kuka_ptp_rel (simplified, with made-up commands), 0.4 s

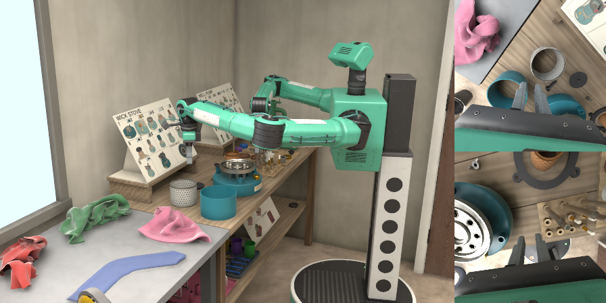R joints 99 29 -95 118 -84 86 105, 463 -57 921, 0 0 -100, -29 -96 0, 21. L joints 100 43 -94 77 96 -95 -131, 695 318 982, 1 0 -100, 26 -97 0, 17. Torso joints 543. Base. Camera 256 2037 1570, 16 -94 -30, -99 -17 0

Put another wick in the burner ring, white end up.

R: PTP_REL {A1 -0.87, A2 14.09, A3 -3.22, A4 10.65, A5 -3.67, A6 -1.56, A7 -3.41}
L: PTP_REL {A1 0.08, A2 -0.05, A3 0.03, A4 -0.13, A5 0.05, A6 -0.11, A7 -0.07}
SET_torso({t1 -1.4})
